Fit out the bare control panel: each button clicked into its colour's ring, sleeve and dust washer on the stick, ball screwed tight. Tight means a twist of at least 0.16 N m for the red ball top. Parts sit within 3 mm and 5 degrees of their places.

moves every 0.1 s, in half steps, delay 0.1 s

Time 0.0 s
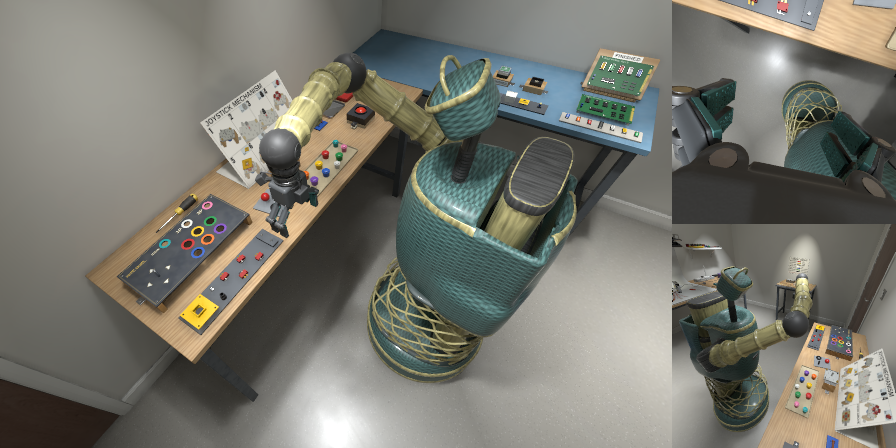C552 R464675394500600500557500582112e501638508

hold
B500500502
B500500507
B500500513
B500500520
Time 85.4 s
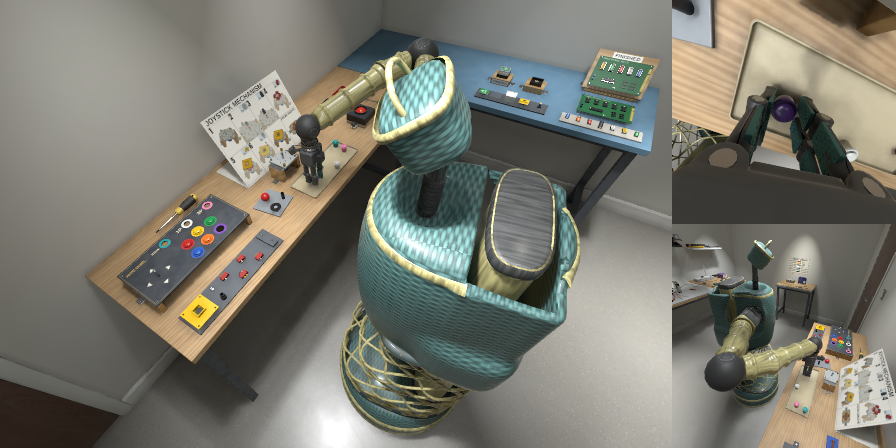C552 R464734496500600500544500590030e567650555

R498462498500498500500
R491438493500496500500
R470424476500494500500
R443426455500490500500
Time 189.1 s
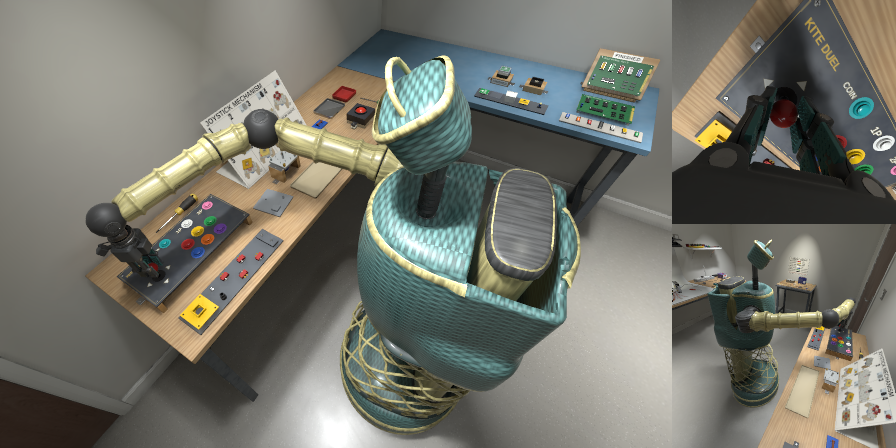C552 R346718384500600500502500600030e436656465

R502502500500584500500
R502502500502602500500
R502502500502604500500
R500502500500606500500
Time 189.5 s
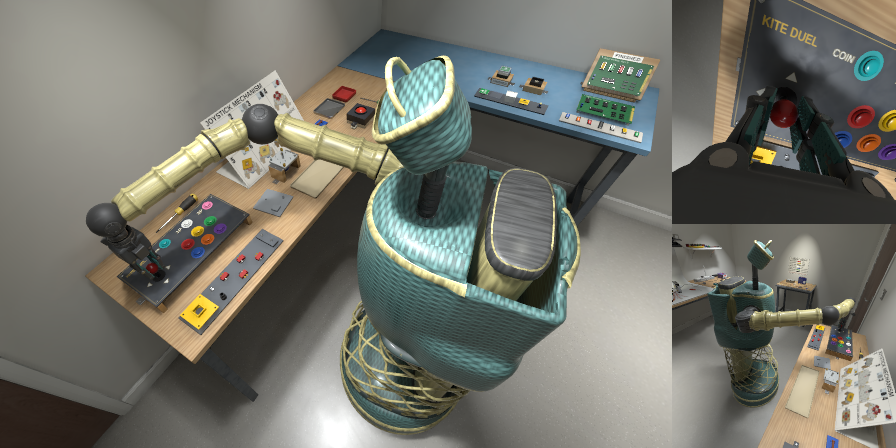C552 R346718384500600500558500581030e436650464

R500502500500604498500
R500502498500604498500
R500502498500606498500
R500502498502604498500
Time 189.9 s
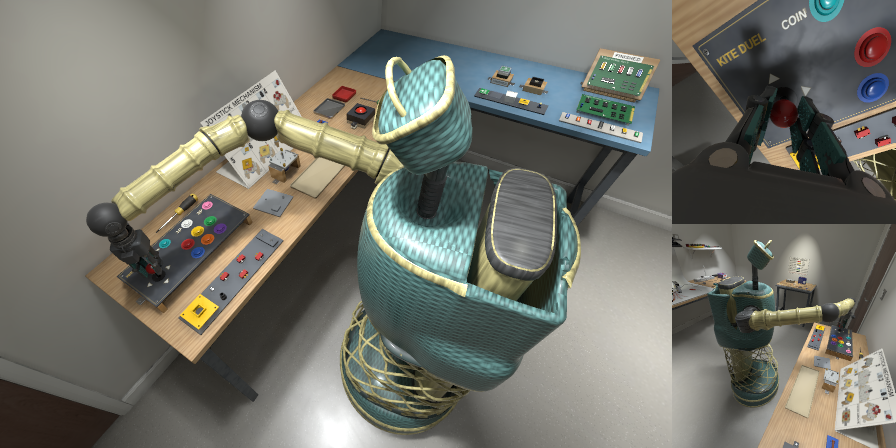C552 R346718384500600500599500516030e437647463

R500502498502602498500e504472483
R500502498500604498500
R500502498500606498500
R500502498500606498500
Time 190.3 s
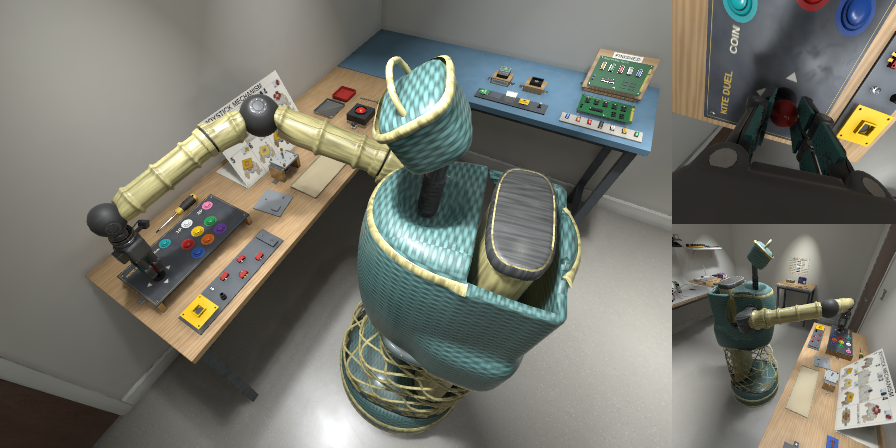C552 R346718384499600500581501442030e438641461

R498502498500604498500
R498502500500606498500
R498502500500608498500
R498502500500610498500e507468475
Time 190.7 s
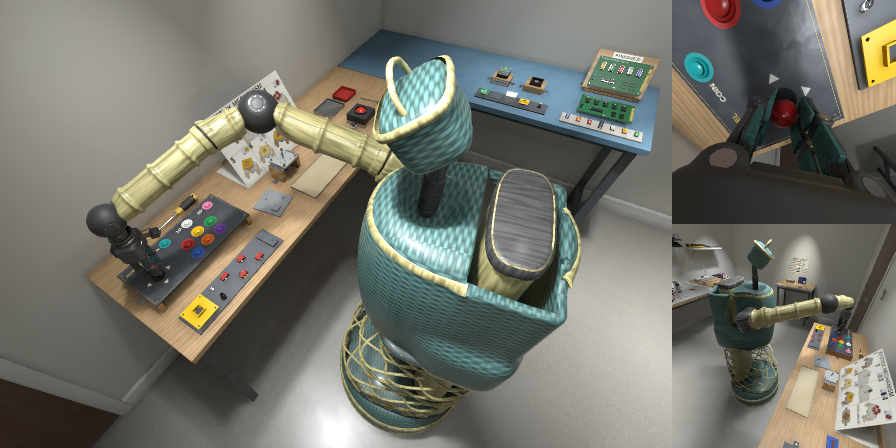C552 R346718384500600501516501401030e439636457

R498502500500608500500
R498502500500608500500
R498502500500610500500
R498502502500610500500
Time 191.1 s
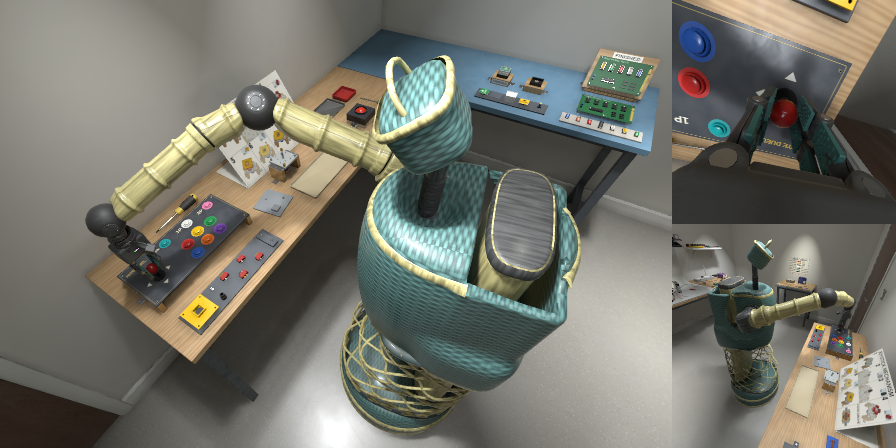C552 R346718384500600500439500421030e440629452

R500502502500608500500
R500502502502608500500
R500502502502612500500e510466458
R500502502502596500500
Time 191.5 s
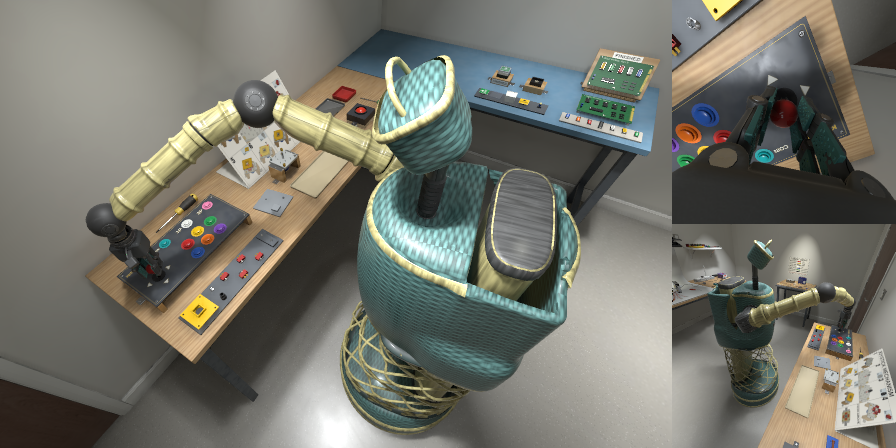C552 R346718384500600499400500491030e442623446

R500502502502554500500
hold
hold
R500502502502528498500e497508508
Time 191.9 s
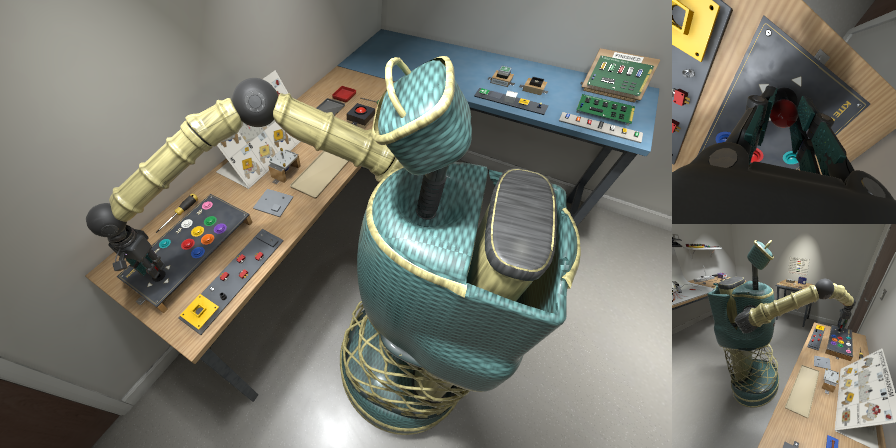C552 R346718384500600499403500525030e444619442

R500502502502556498500
R500502502500566500500
R502502502500562500500
R502502502500540498500
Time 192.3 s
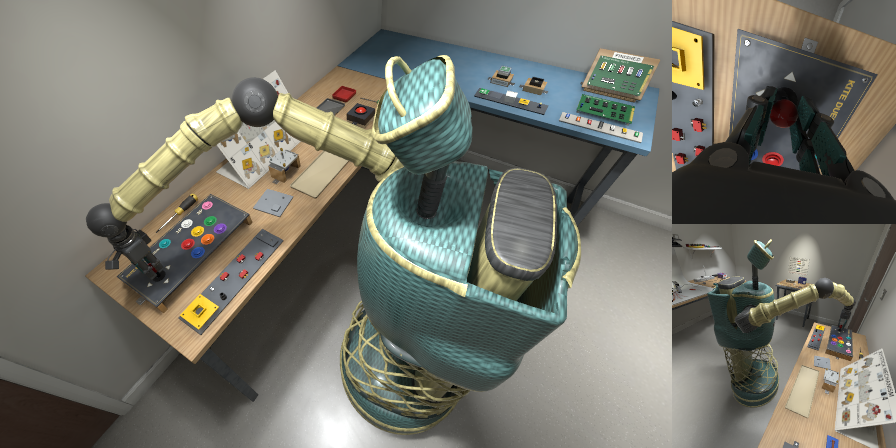C552 R346718384499600500420500560030e444618441

R502502502500516498500
hold
hold
R500500500500500500500
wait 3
R500500500500500500516
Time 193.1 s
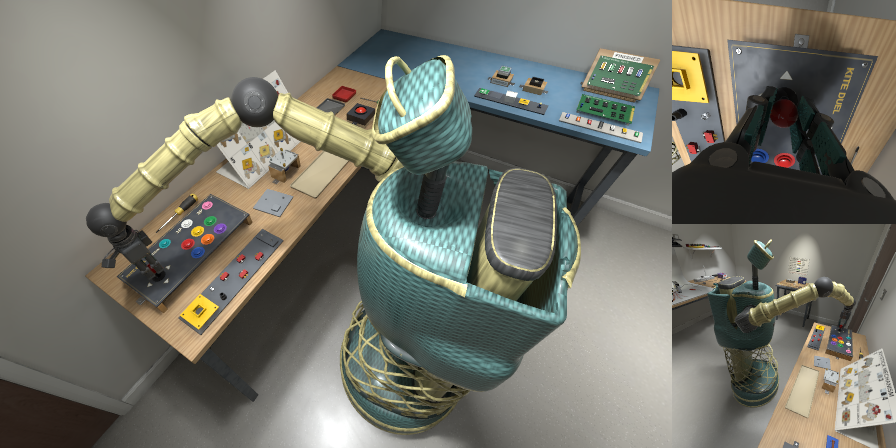C552 R346718384500600499428500569030e444617439

hold
hold
hold
R502494500
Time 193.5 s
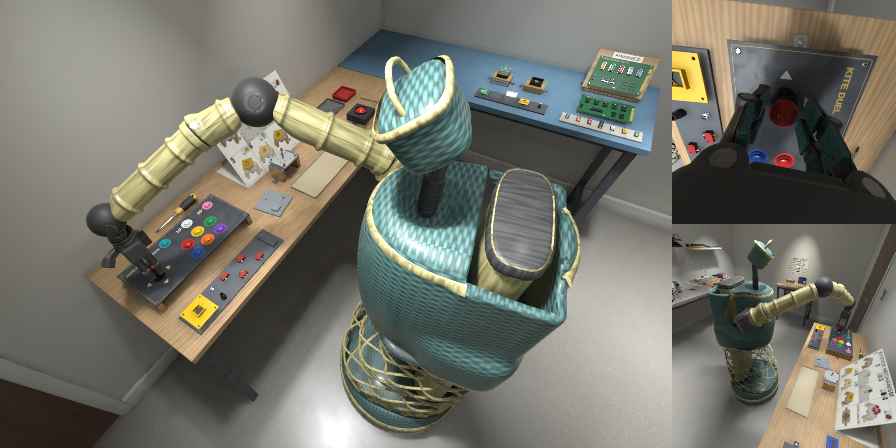C552 R346718384500600499428500569046e444617439

R502484502
R500464502502500500534
R502434500
R507412493
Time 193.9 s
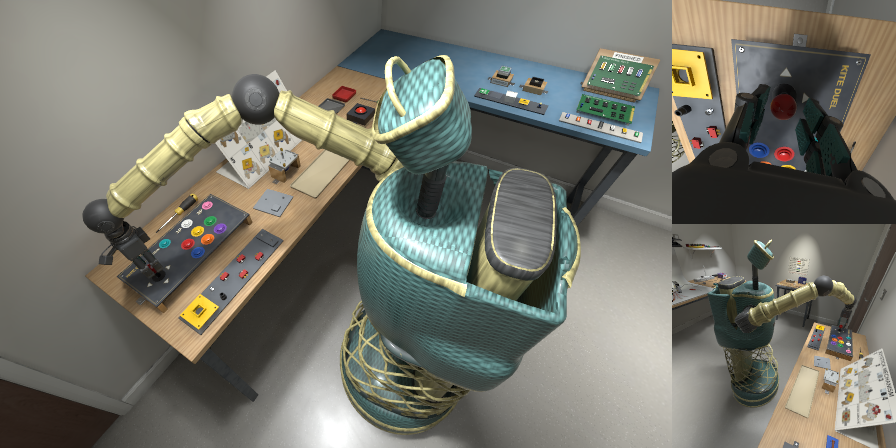C552 R346713384500600500428500569052e445615439

R522406485
R535420477
R543440472
R539464475
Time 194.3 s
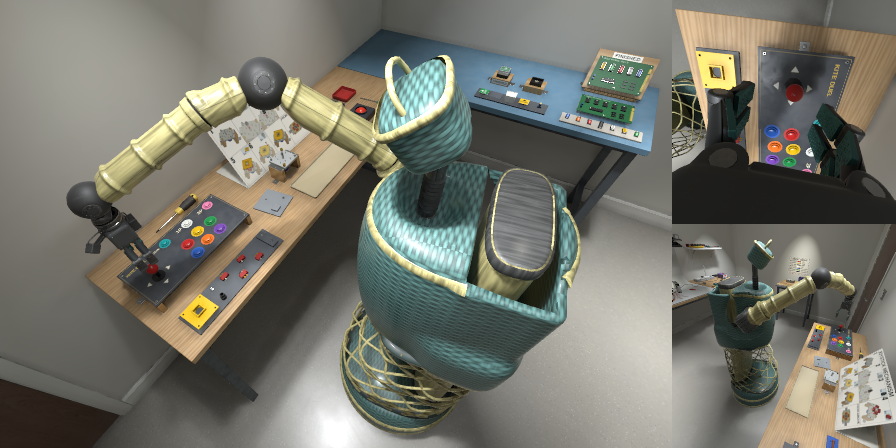C552 R352695380499600500428499569080e451605439

R526482482
R511494492
R504498497
hold
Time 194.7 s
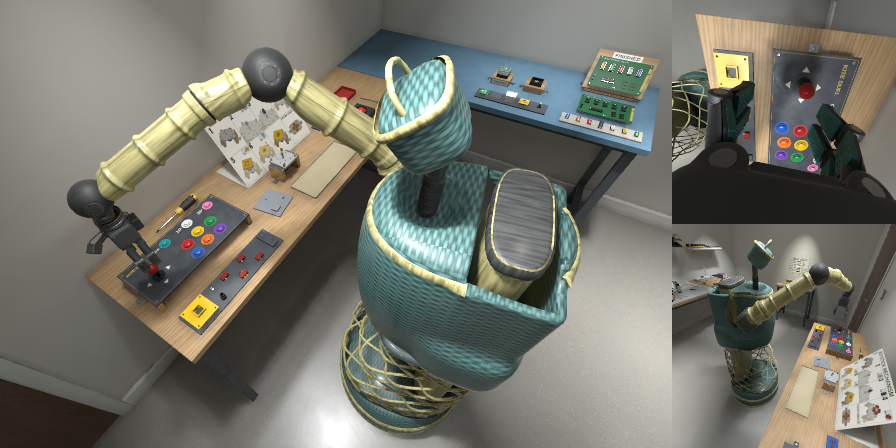C552 R356691377500600500428499569080e455600438

hold
hold
hold
hold
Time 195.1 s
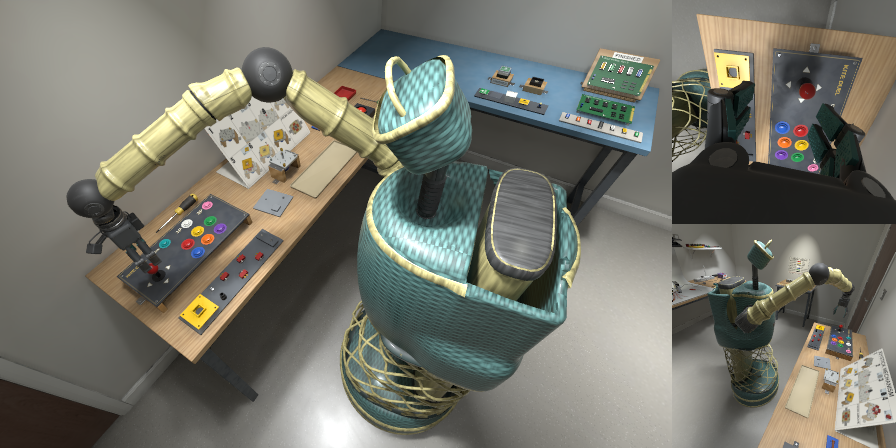C552 R356691377500600500428500569080e455600438

hold
hold
hold
hold
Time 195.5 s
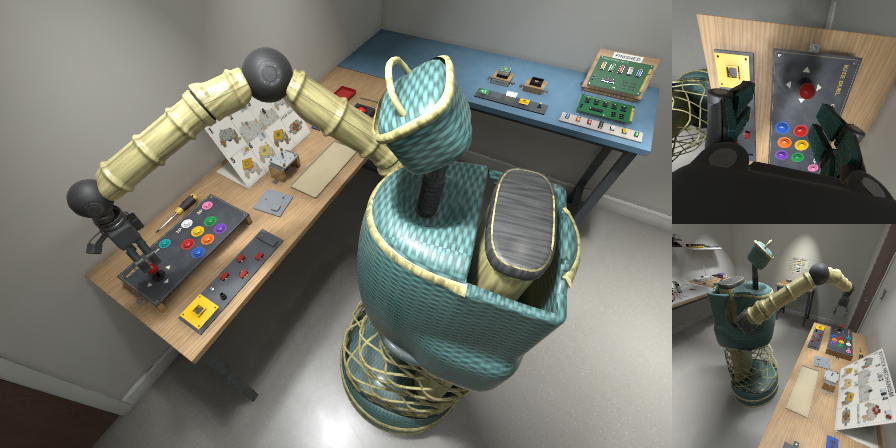C552 R356691377500600500428500569080e455600438

done
